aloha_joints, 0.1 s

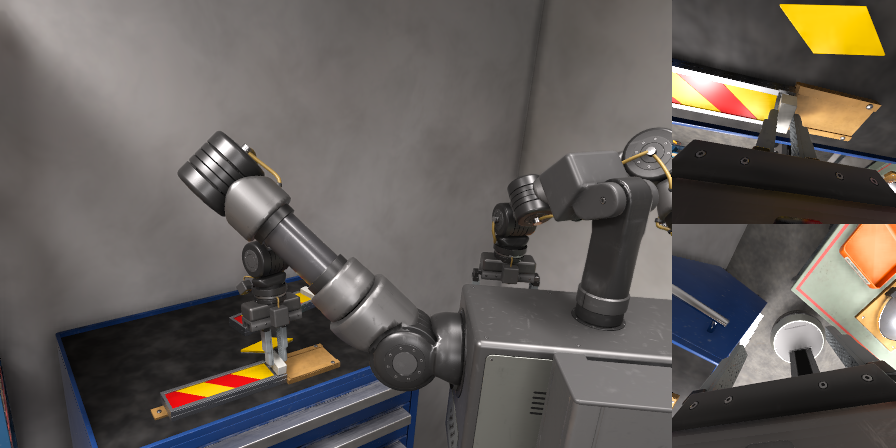R joints 134 -10 -128 92 -41 42 -164, 488 31 1055, 0 0 -100, 0 -100 0, 110. L joints -7 131 -17 126 -48 30 -12, 290 503 1004, -16 -12 -98, 63 -78 0, 18. Torso joints 705. Base. Camera -678 300 1657, 93 9 -35, 11 -99 3
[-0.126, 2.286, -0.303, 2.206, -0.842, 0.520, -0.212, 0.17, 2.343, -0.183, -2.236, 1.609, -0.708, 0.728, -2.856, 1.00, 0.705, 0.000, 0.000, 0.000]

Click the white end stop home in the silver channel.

[-0.128, 2.283, -0.303, 2.213, -0.842, 0.516, -0.207, 0.09, 2.343, -0.182, -2.236, 1.610, -0.708, 0.727, -2.856, 1.00, 0.705, 0.000, 0.000, 0.000]
